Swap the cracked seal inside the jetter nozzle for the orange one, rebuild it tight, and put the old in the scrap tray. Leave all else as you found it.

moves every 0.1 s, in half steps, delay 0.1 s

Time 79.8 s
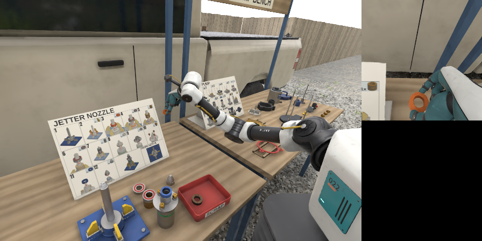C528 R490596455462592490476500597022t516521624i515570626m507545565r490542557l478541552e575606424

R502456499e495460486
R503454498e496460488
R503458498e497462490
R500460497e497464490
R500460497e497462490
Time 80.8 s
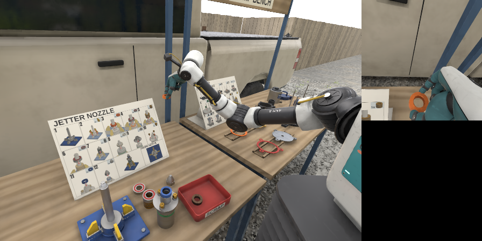C528 R490575455463592490476500597022t516521624i515570626m507545565r490542557l478541552e572585418

R500460497e504456495
R503468498e508460497
R503478498e507474500
R500492497
R500498497
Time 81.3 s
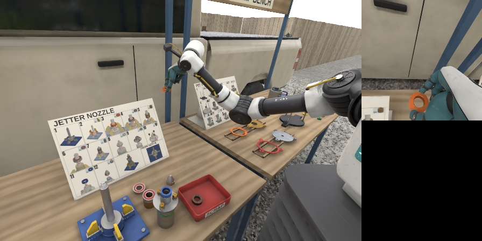C528 R490567455463593491476500597022t516521624i515570626m507545565r490542557l478541552e573575416

hold
R503492498500500500500
hold
B500502500
B501510499
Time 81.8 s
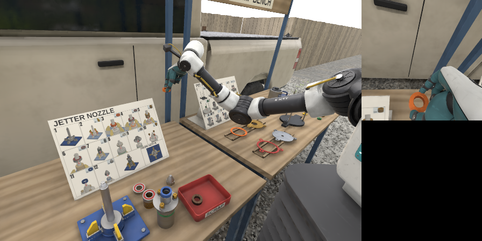C528 R490568455464593491476500597022t516521624i515570626m507545565r490542557l478541552e573576416

B502523497
B504537496
B505550495
B506558494
B506561493
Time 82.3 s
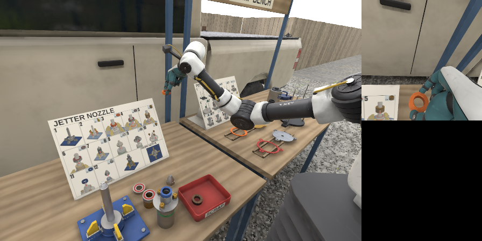C528 R490568442463593491477500597022t516521624i515570626m507545565r490542557l478541552e572576401

B506561493
B505555494
R503500508 B504547495
B503535496
B502521498
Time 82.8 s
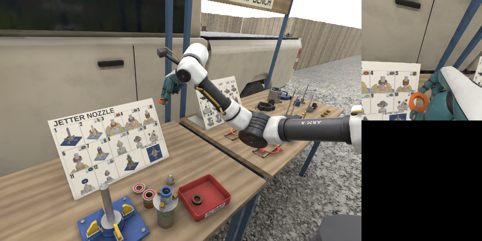C528 R489567414463593492479500598022t516521624i515570626m507545565r490542557l478541552e571575373

hold
hold
hold
hold
hold
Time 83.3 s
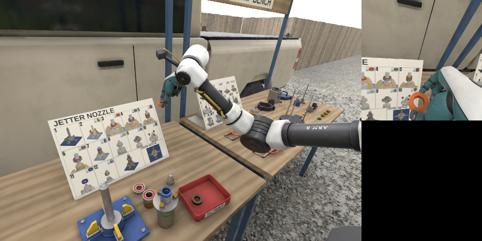C528 R489568411463593492479500598022t516521624i515570626m507545565r490542557l478541552e571575369

hold
hold
hold
hold
R495498479500492500500
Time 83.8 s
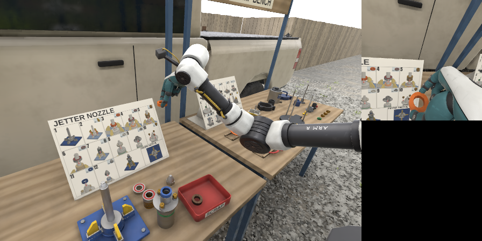C528 R489567410463593492479500598022t516521624i515570626m507545565r490542557l478541552e570576368

R484500457500482500500
R475504434500472500500
R469506424500466500500
R466506416500462500500
R464506417500462500500
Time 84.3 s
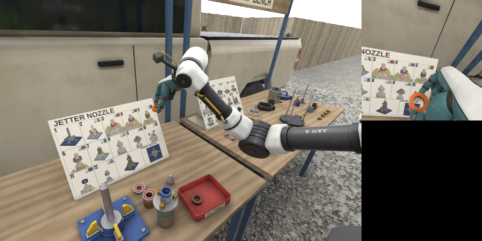C528 R484569398465593486462500592022t516521624i515570626m507545565r490542557l478541552e568579364

R463506415500462500500
R464506413498462501500
R464506413500462503500
R465506414501460502500
R465508414500460500500
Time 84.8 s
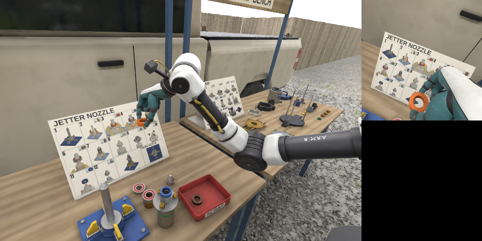C528 R475572376472593475433500574022t516521624i515570626m507545565r490542557l478541552e561583354

R465510414500462500500
R463510415500462500500
R463512415500462500500
R464516413498462501500
R464522413498462501500
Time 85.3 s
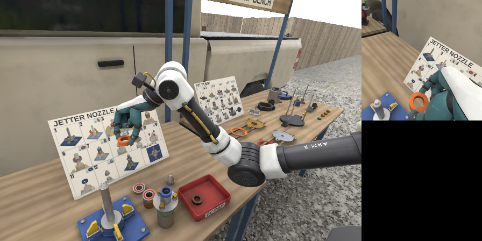C528 R465575354483593467411500546022t516521624i515570626m507545565r490542557l478541552e553584341

R466530416500464500500
R469536424500466500500
R478544446500476500500t500506499r500500501
R491542474i501492498
R501526492501498502500i501493498
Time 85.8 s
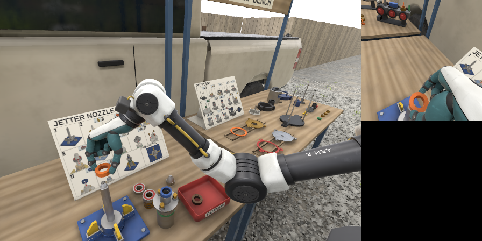C528 R457585334494593463401501517022t516521624i515570626m507545565r490542557l478541552e548584329

R503506498
Ri501494499
hold
hold
R499496496499500498500
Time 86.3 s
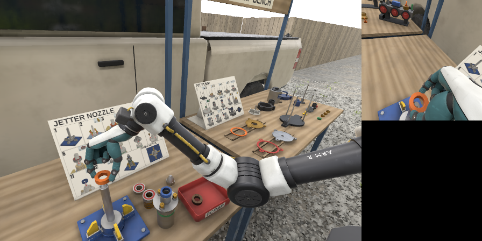C528 R457589333494593463401500516022t516520624i515570625m507545565r490542558l478541552e549586328

R496500495499500496500
R496520495
R499538496
R503542498
R503532498
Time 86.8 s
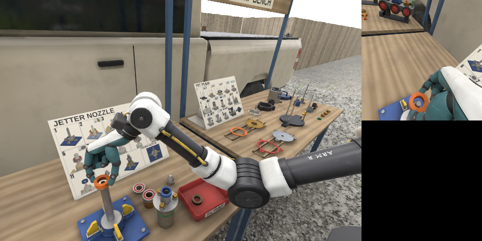C528 R456593332496593463401502516022t516520624i515570625m507545565r490542558l478541552e550587327

R503540498
R503552498
R502572499
R500582497
R502586496
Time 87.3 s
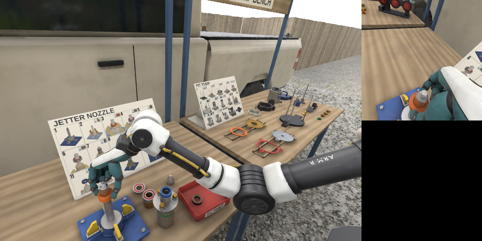C528 R456607333496593463401502516022t516520624i515570625m507545565r490542558l478541552e554592327

R503578498
R502560499
R502544499
R502528499
R503522498
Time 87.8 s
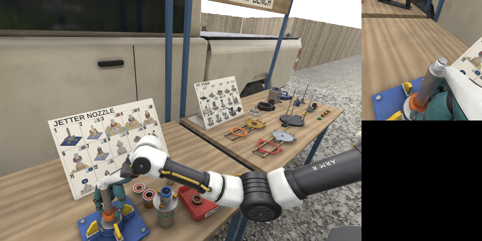C528 R456626333496593463401502516022t516520624i515570625m507545565r490542558l478541552e558596326

R503514498
R500508497
R500502497
hold
hold
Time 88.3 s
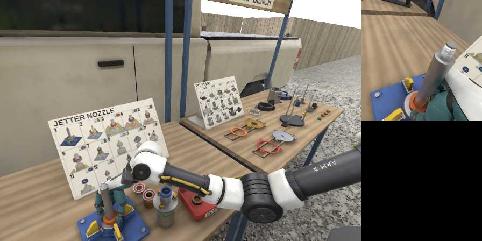C528 R456630333496593463401502516022t516520624i515569625m507545565r490542558l478541552e559596325

R503498498t501503500i500497500
R503496498t500499500i500499500
Rt500498500i500502500
R502492499t500496500i500504500
R502470499t500490500i500513500m500499502r500500502l500500501
R501446502t500486500i500519500m500499505l500499504
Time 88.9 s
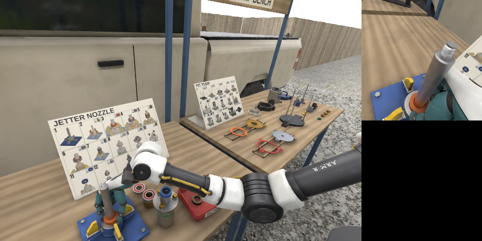C528 R456630332496593463401502516025t515518624i515571625m507545565r490542558l478541552e559597325

R504432519t500489500i500514500m500500506r500497504
R510430537t500495500m500500506r500498504l501498505
R510444545r500498504
R508464541m500500503l501499503
R511476542r500500502
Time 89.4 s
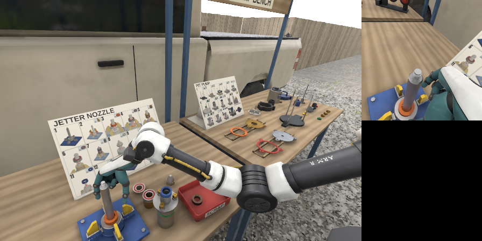C528 R457616339495593463401502516046t515505624i515589626m507544573r490540563l478539558e557593331

R513482548500496500500
R520496565500492500500r500501501
R527512582498488501500r500501501
R528522576500486503500
R524526560501486502500
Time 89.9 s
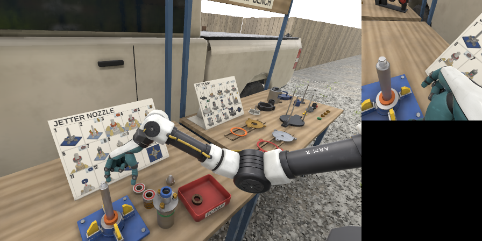C528 R461614355498593462401502511046t515505624i515589626m507544574r490540565l479539559e559589344

R518524539501488502500
R515522531501490502500
R519532536501490502500
R523542545500486500500
R523546538498486501500
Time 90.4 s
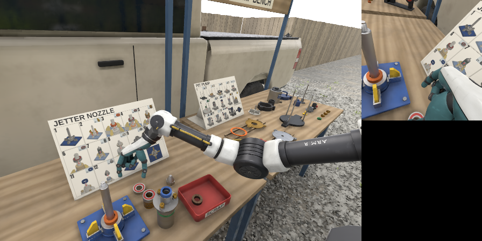C528 R466622367501593463400501500046t515505624i515589626m507544574r490540566l479539559e561585351

R515540521500490503500
R509524506
R506504498
hold
R503496498
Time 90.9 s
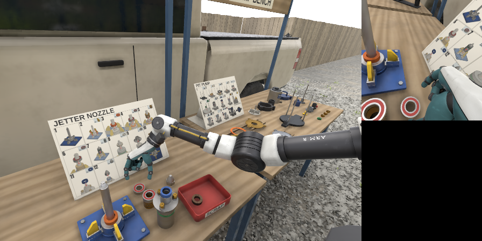C528 R469631373503593462400500492046t515505624i515589626m507544574r490540566l479539559e560582353

hold
hold
R502508489t500504500i500496500
R501522482
R501536482t500504500
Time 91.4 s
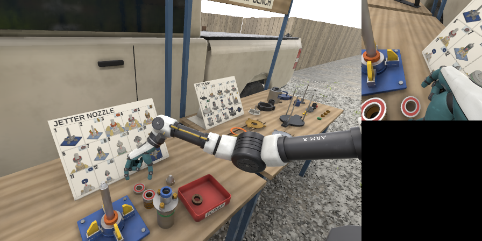C528 R469632373503593462400500493045t515506624i515588626m507544574r490540566l479539559e560582353

R502540489t500504500i500496500
R502534493t500504500i500496500
R504524495i500496500
R503510498t500503500i500496500
Rt500503500i500495500
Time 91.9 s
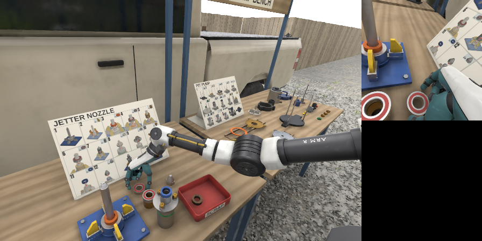C528 R469642371503593462400500492036t515512624i515581626m507544574r490540566l479539559e558583350

Rt500503500i500495500
R503496498502500499500t500504500i500495500
Rt500504500i500494500
Rt500504500i500494500
Rt500502499i500496499
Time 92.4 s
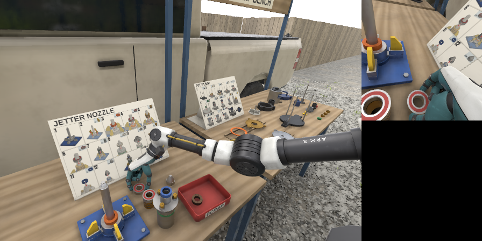C528 R469643371503593463400500492029t515516625i515575626m507544574r490540566l479539559e558582350

Rt500509499i501491498m500500498r500500499l500500499
Rt501516497i502485496m500500497r500500497l500500497
Rt501518497i502483496l501500497
Rt501519497i502483496m500500497r500500497
R502494496m500500497r500500497l501501498
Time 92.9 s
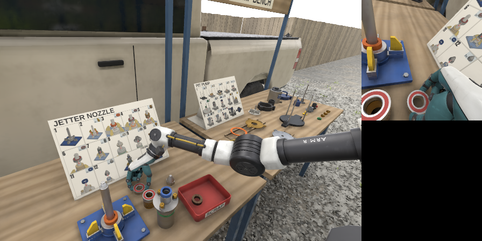C528 R469643371503593463400501492027t515517624i515572625m507544572r490540563l479539557e558582350

R502484496m500500497l500500498
R503466498m500500497r500500497l500500498
R503442500m500500497r500500497l500500498
R503422498
R501404494m500500497r500501497l500501498
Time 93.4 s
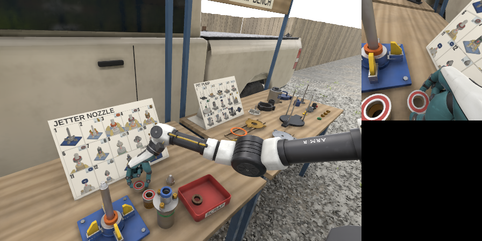C528 R469637371503593463400500493026t515517624i515573625m507544567r491540559l479539554e560584351

R501396492
R499390488498502501500
R496388481m500501498r499501499l500501499
R494390472500504500500
R491394467500506500500
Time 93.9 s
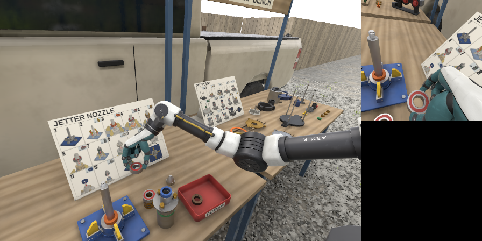C528 R468611369502593463400500494026t515517624i515573625m507544564r490541557l479541552e562583355

R487402455500508500500r500502499l500501499
R482408441500510500500
R478424422499512498500
R472446411499514498500
R469468404500516500500
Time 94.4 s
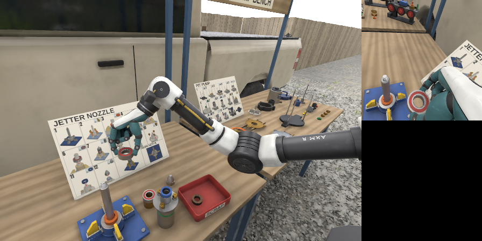C528 R464587356499593463400500502027t515517624i515573625m507545563r490543556l478542551e555580349

R470490401500518500500
R476508416500514500500
R485522442500510500500
R493522470
R499512488
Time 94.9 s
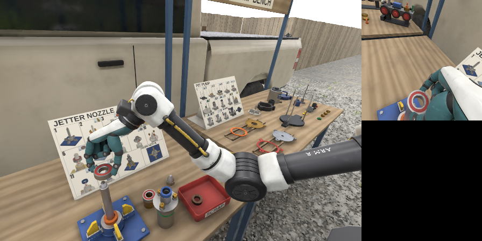C528 R457586334495593463401500515027t515517624i515573625m507545563r490543556l478542551e549585330

Rt503518497
hold
hold
R502518496
R503540498
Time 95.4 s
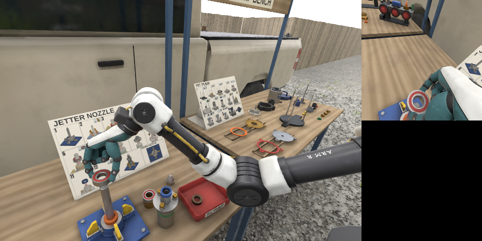C528 R456589333494593463401500516027t516517624i515573625m507545563r490543556l478542551e549586328

R503544498
R502534499
R502538499
R503554498
R502570496
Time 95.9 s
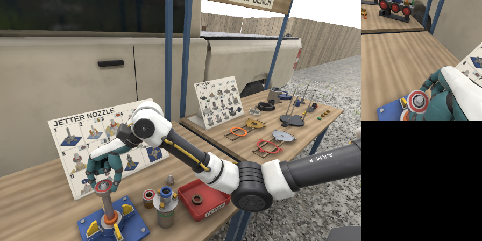C528 R456599333494593463401500516027t516517624i515573625m507545563r490543556l478542551e553590328

R502582496
R503580498
R503568498500502500500
R503550498
R502534496
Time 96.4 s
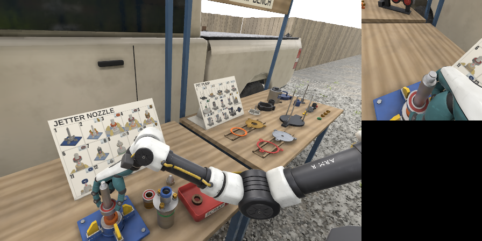C528 R456620333495593463401501516027t516517624i515573625m507545563r490543556l478542551e558595326

R503524498
R503518498
R503510498
R500502497
R500498497
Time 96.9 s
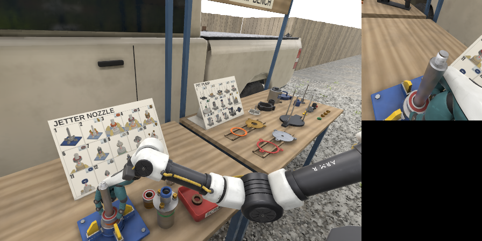C528 R457627333494593463401501516027t516518624i515573625m507545563r490543556l478542551e559597326

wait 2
Rt501509499i501491499
R503494498t500499500i500499500
Rt500498500i500502500
R502490499t500496500i500504500
R502470499t500490500i500511500m500499503r500499502l500499501
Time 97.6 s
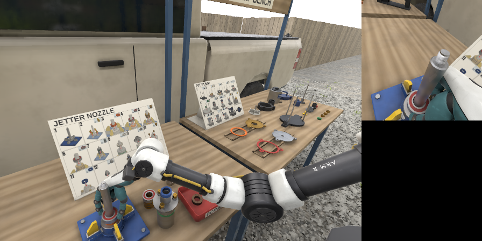C528 R457627333494593463401501516030t515516624i515575625m507545563r490543556l478542551e559597326

R502450503t500489500i500514500m500499506r500496504l501497503
R508440524t500492500i500510500r500499505l500498504
R510442545t500497500i500504500m500500506r500499503l501498506
R510454547m500500506r500500506
R509470540500498500500r500499505l501500504
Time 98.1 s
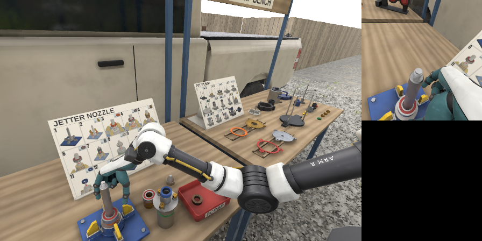C528 R457615339494593463401500517046t515505625i515588626m507544570r490541561l478539556e558594330

R516480543500496500500l500500502
R523482552497494500500r500500502l500500502
R540496562493488500500
R554512567491482501500
R552518554491482501500m500500501
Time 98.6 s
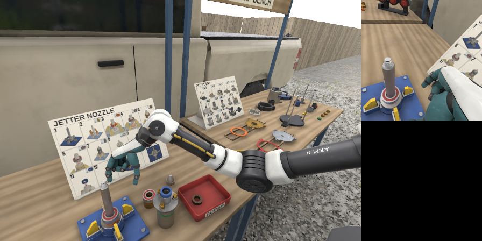C528 R464613353497592460400501510046t515505625i515588626m507544574r490540566l478539559e561591343

R540516535494486502500
R530516520494488502500
R526514516496490501500
R517506510497494500500
hold
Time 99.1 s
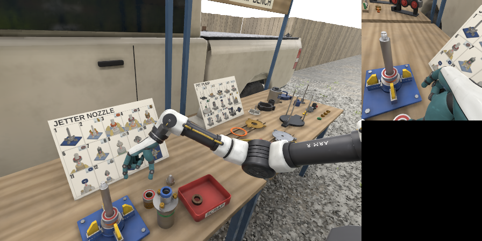C528 R473617362501589455400500498046t515505625i515588626m507544574r490540566l478539560e569589355

hold
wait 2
Rt500496500i502505500m499500511
Rt500490500i505511500m498512533
Rt500485499i506512500m499541547
Rt500486498i506512499m500555539
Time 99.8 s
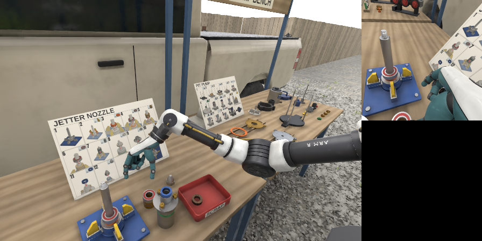C528 R473618362501589455400500498053t515501625i517593626m506544587r490540566l478539560e570589356

Ri504507498m502550518
hold
Rm501512499
hold
hold
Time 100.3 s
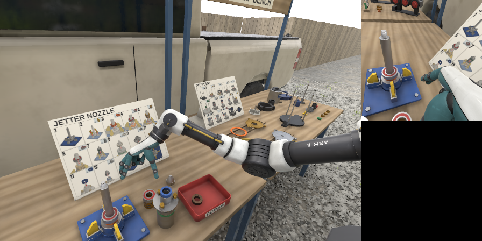C528 R473618362501589455400500498096t515488623i523602626m507604626r490540566l478539560e570589356

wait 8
R510508500498498501500t500509502i501498500m500495500
R520522500496494501500t500517502i501491500m500488500
R530538503494490499500t500516501m500488500
R534546502494488499500t500512500m500488500
R531554492496490501500t499503500i500494499m500494500
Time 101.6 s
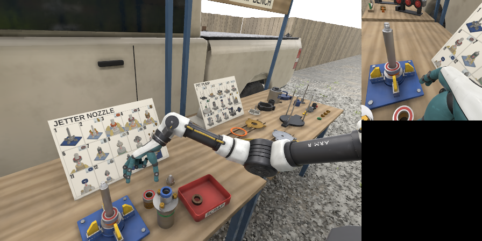C528 R476622362503588452400500494078t516502625i524593627m507596625r490540566l478539560e572590357

R524554478496492501500t499503500i500497500m500495500
R513550471i500497500m500495500
R504540472t500502500i500501500m500499500
R503530480t501507500i500498500m500497500r500500499l500500499
R504520485t500501500i500501500m500499500r500499500l501500500
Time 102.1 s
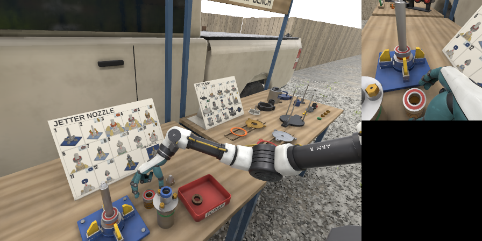C528 R481636358506586450401500488066t515507625i524589626m506587625r490540566l478539560e576594355

R504508492t500508500i500497500m500495500r500500499l501500499
R502500496t500497500m500499500r500500501l500500501
hold
Rm500502500
hold
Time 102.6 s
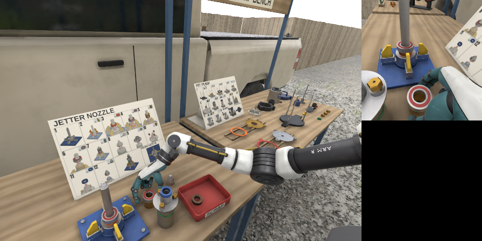C528 R481639356506586450401500488061t515510625i524586626m506585625r490540566l479539560e576595353

hold
R502496499
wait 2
R503496500t500511500i500489500m500488500
hold
R502496499503500500500t500511500i500489500m500488500
Rt500510500i500487500m500488500
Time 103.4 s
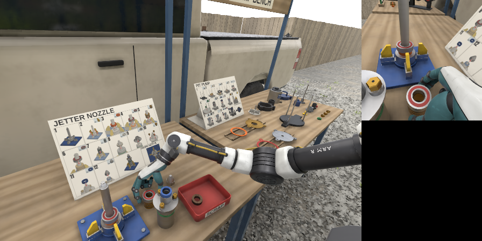C528 R481639357506586450401500488048t515515625i524578626m506578626r490540566l478539560e576595354

Rt500498500
Rt500504499i500498499m500499499r500500499l501500499
R503496498t501514497i499497498m500497497r500500497l501500497
Rt502525494i499495497m499495496
Rt502522495i499493498r500500497l501500497
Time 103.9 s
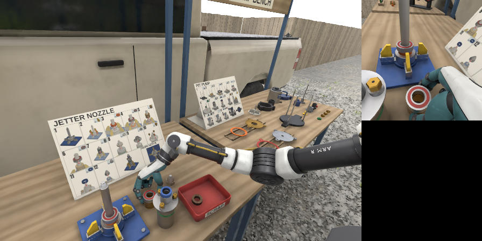C528 R481640357506587451401500488039t515517625i524571626m507571625r490540565l479539559e576595353

R500492497t502522495i499488497m499489497r500500497l501500497
R500474497m500488497r500500497
R502448499r500500497l500500498
R502418499r500500497l500500498
R502396499
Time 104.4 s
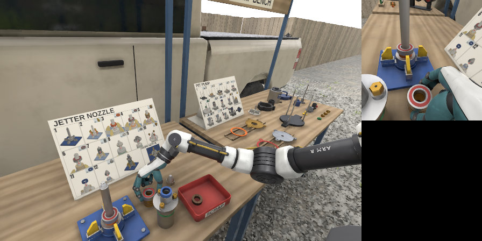C528 R481636357506587451401500488037t515520624i524571625m506572625r491540561l479539555e577595355

R498384494r500501497l500501498
R494376492500502500500
R488378487
R483378483498504501500
R476382473498506501500r499501499l500501499
